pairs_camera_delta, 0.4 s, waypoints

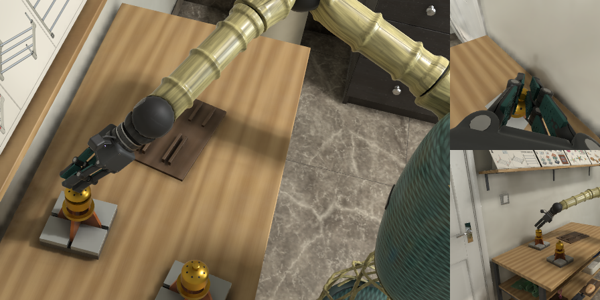R -324 63 1563, -77 56 31, -32 -75 57, 14. Base. Camera 1473, 11 -63 -77

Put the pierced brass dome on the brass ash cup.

position x=-1 y=+5 z=+5 rotation rx=-0.1 ry=+0.4 rz=-0.3 grip=-13 | base forward=+0 left=+0 turn_left=+0.0
